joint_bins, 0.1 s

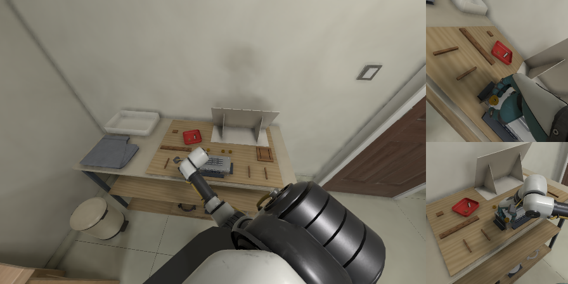R joints 9 1 93 -18 -71 32, 485 -290 81, -1 0 -100, 86 -52 -1, 31, tips 15 23 124, 23 69 125, 6 70 125, -10 41 64, -21 39 59. Torso joints 456. Base. Head -39 45. Camera 54 -54 760, 55 -44 -71, -63 -78 0

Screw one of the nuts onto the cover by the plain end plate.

127 141 132 165 129 89 83 128 128 128 128 128 128 128 128 128 128 128 128 128 128 128 128 128 128 128 128 128
